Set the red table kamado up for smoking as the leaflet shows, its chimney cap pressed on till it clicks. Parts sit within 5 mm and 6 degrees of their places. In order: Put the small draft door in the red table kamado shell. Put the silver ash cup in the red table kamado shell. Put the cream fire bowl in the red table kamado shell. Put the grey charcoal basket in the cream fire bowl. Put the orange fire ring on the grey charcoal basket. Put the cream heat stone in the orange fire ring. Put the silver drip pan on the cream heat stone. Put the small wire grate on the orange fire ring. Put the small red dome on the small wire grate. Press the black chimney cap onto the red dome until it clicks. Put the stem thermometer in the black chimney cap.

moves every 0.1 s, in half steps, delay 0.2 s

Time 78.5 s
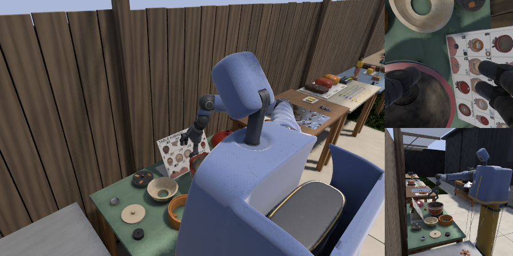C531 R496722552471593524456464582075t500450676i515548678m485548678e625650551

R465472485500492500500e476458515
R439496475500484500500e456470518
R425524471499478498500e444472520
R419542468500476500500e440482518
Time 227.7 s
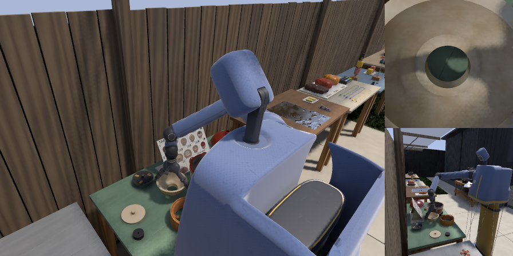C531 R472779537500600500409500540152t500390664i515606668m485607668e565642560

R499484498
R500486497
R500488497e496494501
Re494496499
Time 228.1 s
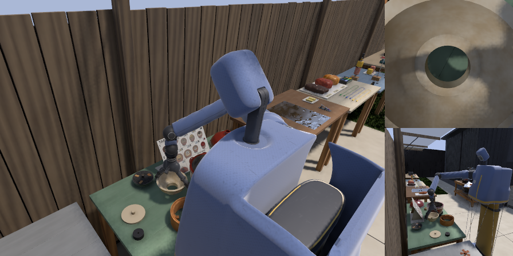C531 R472777538500600500409500540152t500390664i515606668m485607668e565641560

hold
hold
hold
R500488497
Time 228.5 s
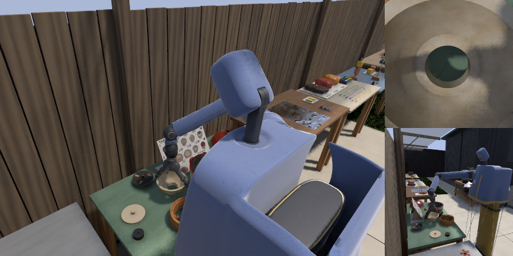C531 R472777538500600500409500540152t500390664i515606668m485607668e565640560

hold
R499486498
R499484498
R500484497
R500482497
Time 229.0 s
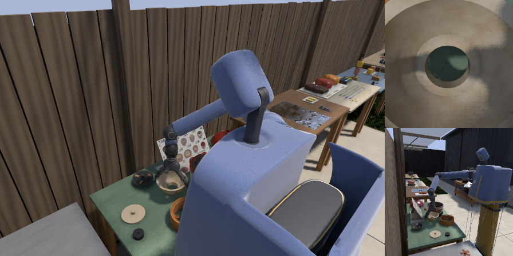C531 R472776538500600500409500540152t500390664i515606668m485607668e565640560

R499482496
R499482496
R500482497
R500480497
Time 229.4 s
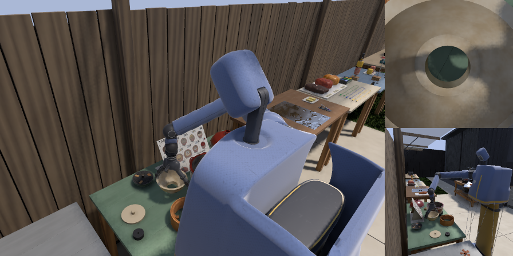C531 R472775538500600500409500540152t500390664i515606668m485607668e566639560

R500480497
R500482497
R500482497
R500482497
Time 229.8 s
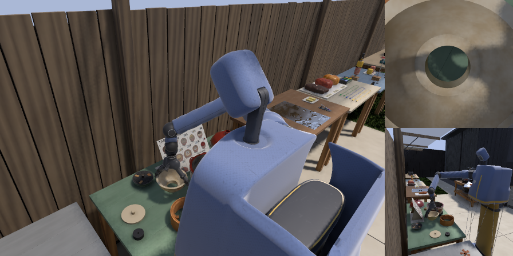C531 R472772538500600500409500540152t500390664i515606668m485607668e566638560

R500480497e494492499
R499480496e496488501
R497482497
R500482497
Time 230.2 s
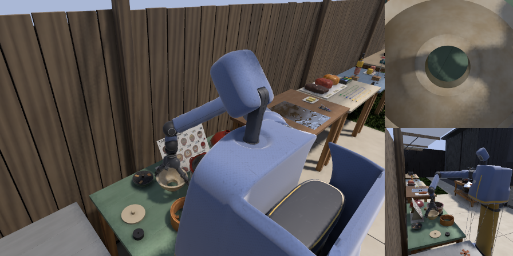C531 R472770538500600500409500540152t500390664i515606668m485607668e566635560

R500480497
R500482497
R499482498
R499480498
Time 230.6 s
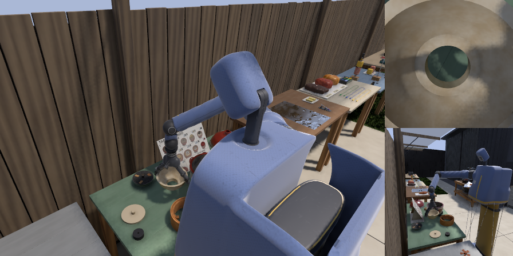C531 R472768538500600500409500540152t500390664i515606668m485607668e567635560

R499480496
R500480497
R500482497
R500482497
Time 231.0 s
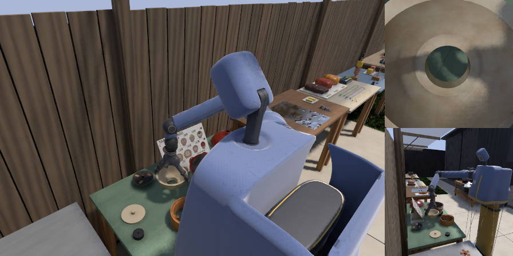C531 R472766537500600500409500540152t500390664i515606668m485607668e567633560

R500484497
R500484497
hold
R500488497i500481509
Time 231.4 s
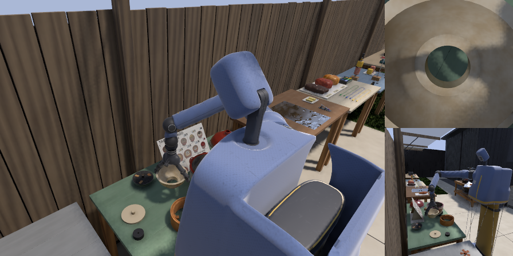C531 R472764538500600500409500540152t500390664i515606668m485607668e568633561

hold
hold
hold
hold
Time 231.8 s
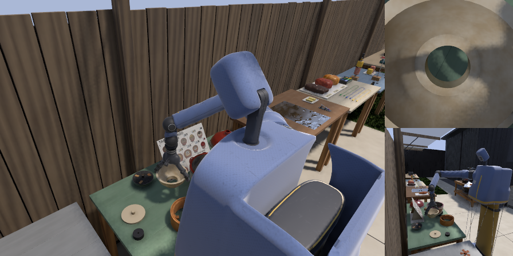C531 R472763538500600500409500540152t500390664i515606668m485607668e568632561

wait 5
R500490497
R500488497
R500484497
R499482496
R499482496
R500482497
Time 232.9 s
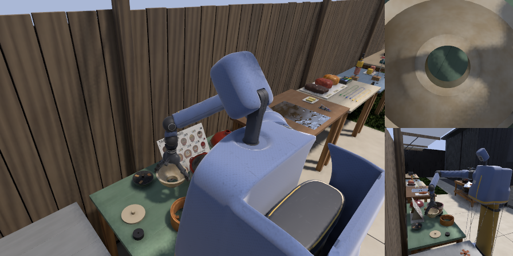C531 R472762538500600500409500540152t500390664i515606668m485607668e568632561

R500482497
R500482497
R500480497
R500480497
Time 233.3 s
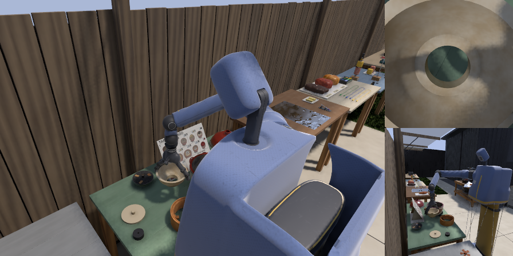C531 R472760537500600500409500540152t500390664i515606668m485607668e568631561

R500480497
R500482497
R499482498
R499480498
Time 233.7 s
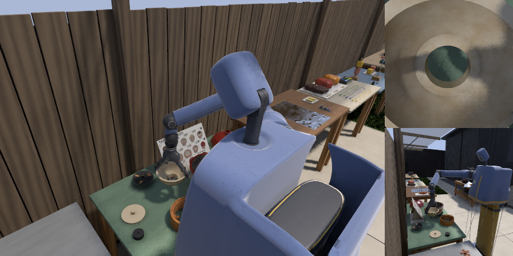C531 R473758537500600500409500540152t500390664i515606668m485607668e569630561

R500480497e500490500
R499482496e500490500
R499482496e496492501
R500482497
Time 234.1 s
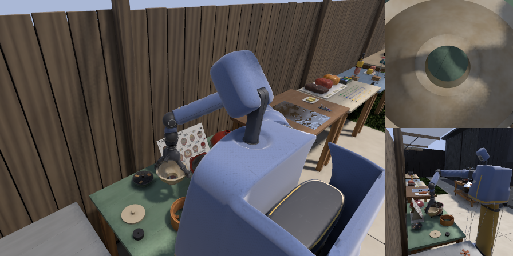C531 R472756538500600500409500540152t500390664i515606668m485607668e569628561

R500480497
R500480497
R500482497
R500482497
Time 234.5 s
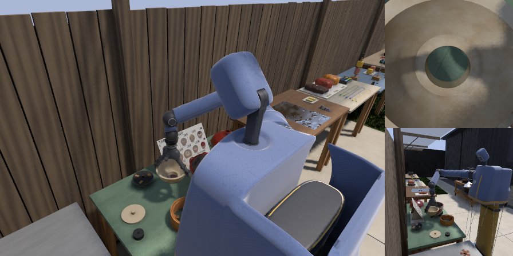C531 R472754538500600500409500540152t500390664i515606668m485607668e569626561

R499482496
R499482496
R500480497
R500480497
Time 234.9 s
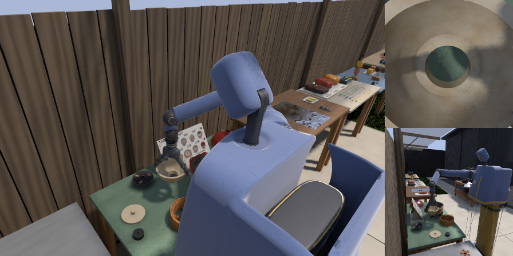C531 R472752537500600500409500540152t500390664i515606668m485607668e570626561

R500482497
R499482498
R499482498
R499480496
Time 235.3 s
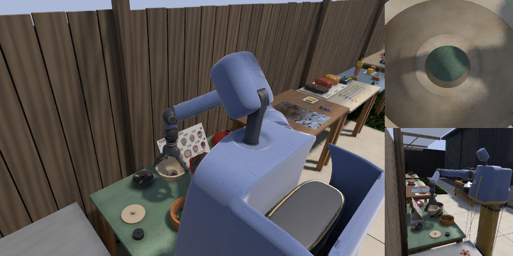C531 R472749538500600500409500540152t500390664i515606668m485607668e570624561

R499480496
R500482497t500525513i500482509
R500482497
R500482497
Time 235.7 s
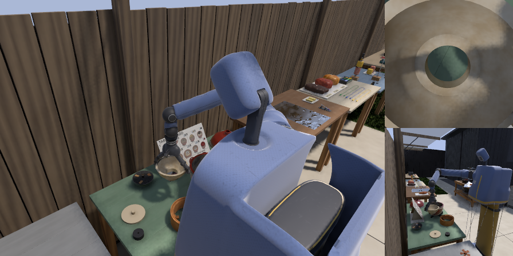C531 R472747538500600500409500540152t500390664i515606668m485607668e570624561

R500480497
R499480496
R499482496
R500482497
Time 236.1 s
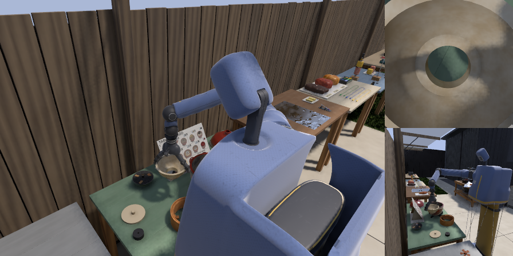C531 R472745538500600500409500540152t500390665i515607668m485607668e571622561

R500482497
R500482497
R500482497
R499480496e493472498
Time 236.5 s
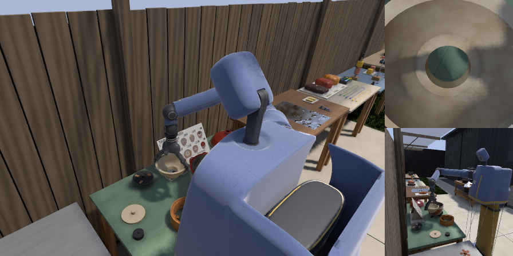C531 R472743538500600500409500540152t500390665i515607668m485607668e571621561

R499480496e490462498
R499480496e496472498
R500482497e499486498
R502482499e502494499
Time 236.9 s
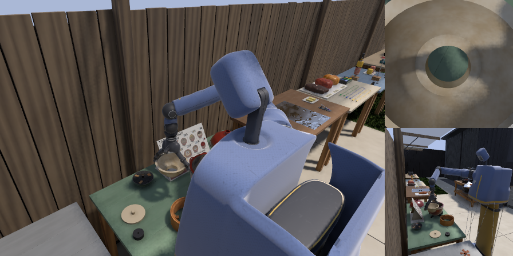C531 R472741537500600500409500540152t500390665i515607668m485607668e570615561

R502484499e502498499
hold
R500488497
hold
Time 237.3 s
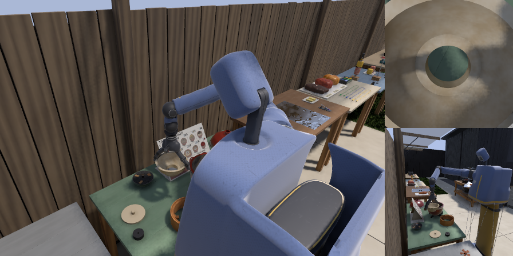C531 R472740538500600500409500540152t500390665i515607668m485607668e570614560

hold
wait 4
R502490499
R504490499
R507490499
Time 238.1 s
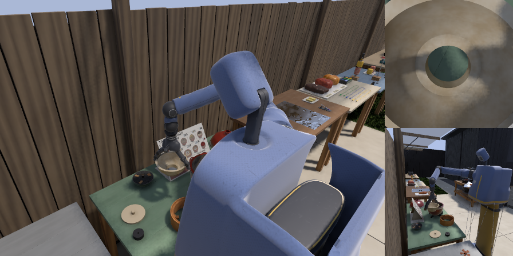C531 R473739538500600500409500540152t500390665i515607668m485607668e570614560

R510492500
R513492500
R514492501
R515490503
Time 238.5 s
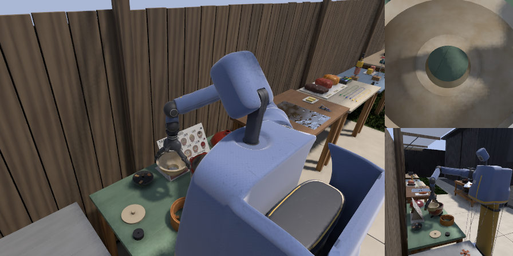C531 R475739538500600500409500540152t500390665i515607668m485607668e573614561

R517490502
R520490502
R523492502e520498499
R521492504t500524512i500480509m500478510e520496499
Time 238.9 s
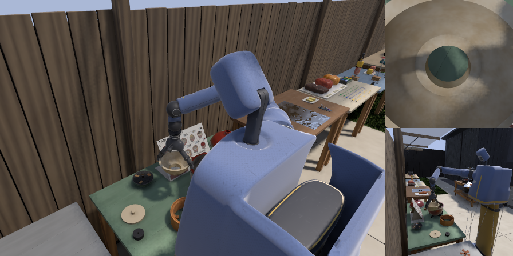C531 R479739540500600500409500540152t500390665i515607668m485607668e577615561

R521490504e523500499
R521490504e526502500
R521490504e522500498
R521492504e522502498
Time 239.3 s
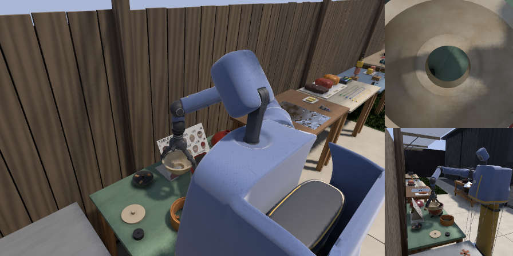C531 R483739541500600500409500540152t500390665i515606668m485607668e582614561

R521490504e522502498
R521488504e522500498
R523490502e527502498
R522492505e523502497
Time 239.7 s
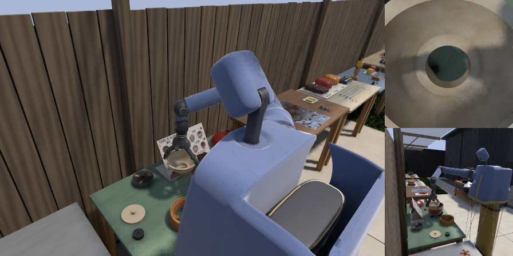C531 R488739543500600500408500540152t500390665i515606668m485607668e587614560

R522492505e520502496
R521490504e520502496
R521490504e523502497
R521492504e523504497
